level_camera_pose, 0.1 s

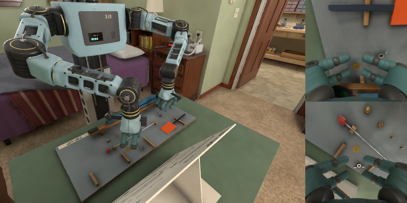R -62 441 398, 0 100 0, 12 0 99, 27, tips 19 -22 109, 19 22 109, -19 22 109, -19 -22 109. L 83 475 660, 0 100 0, -73 0 -68, 21, tips 19 18 109, 19 -19 109, -19 -19 109, -19 18 109. Base. Camera 1274, 2 54 84, 100 -3 0
R485610349500600500512500599027t500500500i500500500m500500500r500500500 L521619415500600500427500432021t500500500i500500500m500500500r500500500 B500500500

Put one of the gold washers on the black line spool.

R484610349500600500512500599027 L521622415500600500427500432021t500500501
